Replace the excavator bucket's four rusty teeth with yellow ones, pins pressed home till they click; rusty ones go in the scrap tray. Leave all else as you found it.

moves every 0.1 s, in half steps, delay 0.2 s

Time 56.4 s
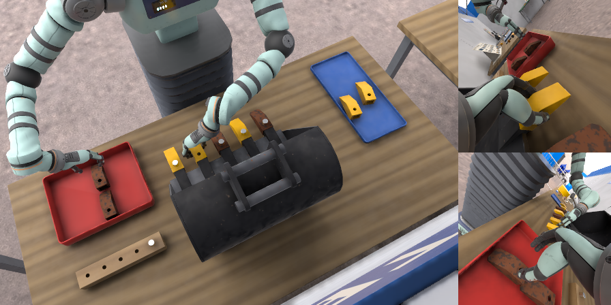C563 R381736357500600500590500544049t513509605i520569605m505570606e340692412 L462745373500600501589499546033t514484605i519439605m504438605e530697438

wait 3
R534490510t500503500i500497500m500496500 L501496503t501485497i499510498m500506499
R567484515t500505500i500495500m500495500 Lt500496500i500503500m500502500
R592480520i500495500m500494500 L503492502t500501500i500499500m500499500
R609476522t500504500i500495500m500495500e528520479 L503482502t500501500i500499500m500498500
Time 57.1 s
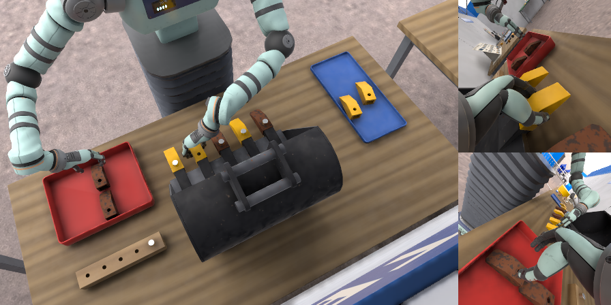C563 R386735358500600500590500544046t513510605i520568605m505568606e341693411 L462745373501600501589499547033t513484605i518439605m504438606e530697438

R617476525t500504500e538526473 L502462505498500499500t500501500i500498500m500498500
R619480526t500502500i500499500e545526468 L502446513498502499500t500502500i500498500m500498500
R619484526t500509498i500496499m500495498e555528464 L512442523500512500500t500505500i500494500m500495500
R620490524t500502500i500499500m500499500e564530465 L532448529502524501500t500507499i500492499m500493499
